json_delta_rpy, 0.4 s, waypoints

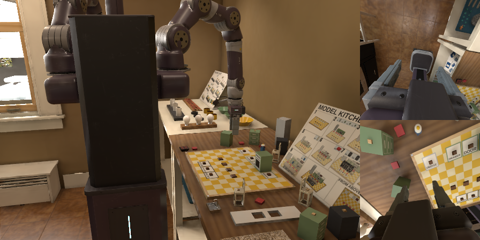R 194 -490 103, -2 0 -100, -98 19 2, 64. L 452 98 256, 0 0 -100, 0 -100 0, 94. Base. Camera -904 -56 493, 95 -15 -28, -16 -99 -2

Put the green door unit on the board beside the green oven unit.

{"right": {"position": {"x": 72.7, "y": 7.4, "z": -12.2}, "rotation": {"roll": 0.0, "pitch": -0.4, "yaw": -30.0}}, "left": {"position": {"x": -0.2, "y": -0.1, "z": 0.0}, "rotation": {"roll": -0.1, "pitch": 0.0, "yaw": 0.0}}}
